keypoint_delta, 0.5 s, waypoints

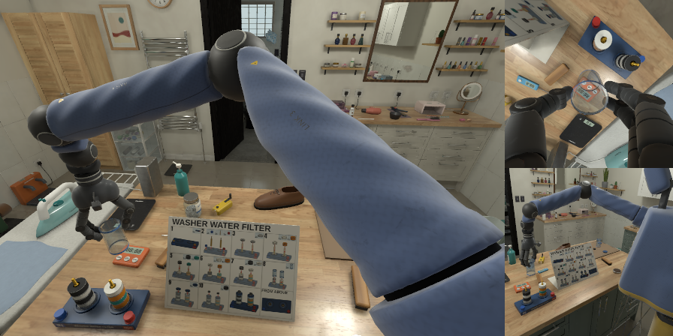R -440 526 520, 0 100 0, -87 0 -48, 51, tips 0 -38 177, 15 36 178, -15 36 178. Base. Camera 781, 0 51 86, 100 0 0

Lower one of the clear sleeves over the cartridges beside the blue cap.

R418496403486500494513500507t500510498i500493498m500491498
